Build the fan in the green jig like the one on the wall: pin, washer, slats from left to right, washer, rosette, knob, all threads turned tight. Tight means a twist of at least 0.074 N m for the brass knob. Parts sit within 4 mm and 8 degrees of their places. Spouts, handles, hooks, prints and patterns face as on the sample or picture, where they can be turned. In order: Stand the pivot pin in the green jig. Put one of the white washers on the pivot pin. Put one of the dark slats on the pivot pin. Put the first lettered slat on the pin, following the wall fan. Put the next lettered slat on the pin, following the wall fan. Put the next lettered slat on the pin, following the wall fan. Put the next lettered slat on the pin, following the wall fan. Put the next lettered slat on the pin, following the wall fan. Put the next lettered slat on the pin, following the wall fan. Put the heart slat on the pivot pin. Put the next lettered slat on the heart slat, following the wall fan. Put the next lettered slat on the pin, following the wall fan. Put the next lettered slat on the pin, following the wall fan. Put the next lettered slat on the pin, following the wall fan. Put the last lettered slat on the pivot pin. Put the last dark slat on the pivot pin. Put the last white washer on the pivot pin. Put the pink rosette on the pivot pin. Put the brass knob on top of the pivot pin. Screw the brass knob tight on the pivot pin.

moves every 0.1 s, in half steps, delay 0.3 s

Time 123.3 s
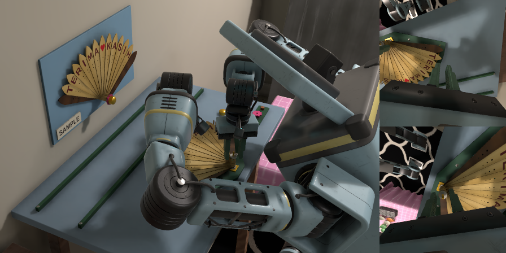C535 R539716518500600500402500483030e562655592 L497696488500600500418500443014e496657412

R522470558500472500500
R526486571502466499500
R530496576502462499514e555516562
R530500574500460500500e561518562
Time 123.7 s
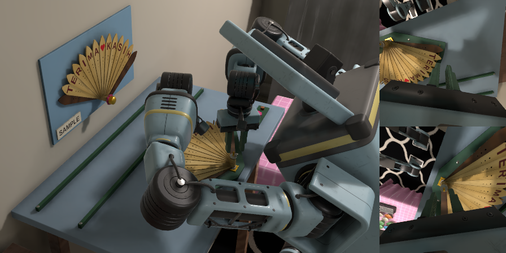C535 R540710521500600500403500476030e565654595 L497696488500600500418500443014e496657412

R530500576500460500500e564524558
R530502576502462499500e565526554
R528500577502462499500e570524550
R528500577501460497500e573526547
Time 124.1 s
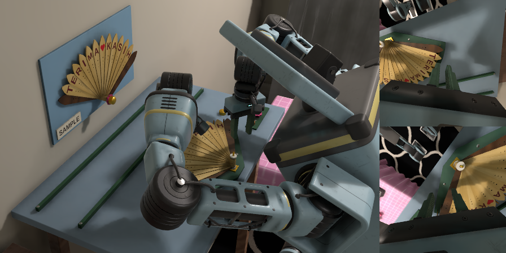C535 R546708537499600500413499450044e577657608 L497696488500600500418500443014e496657412

R530500576499460498500e575530540
R531500578500460500500e582528537
R531500578502462499500e582522531
R530500576502462499500
